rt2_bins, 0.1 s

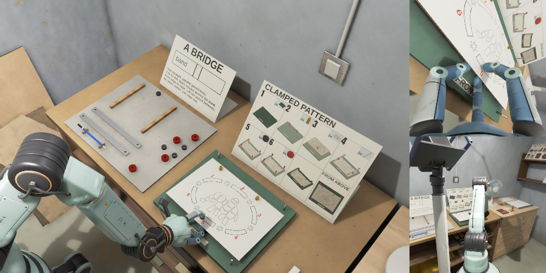R 450 -277 44, 81 -2 -59, 27 -87 40, 26, tips 0 -23 147, 17 10 146, -17 10 147. Base. Camera 72 -680 1147, 44 45 -78, 72 -70 1

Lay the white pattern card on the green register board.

0 126 127 128 127 137 128 237 128 128 128 129 128 129 128 128 128 128 128 128
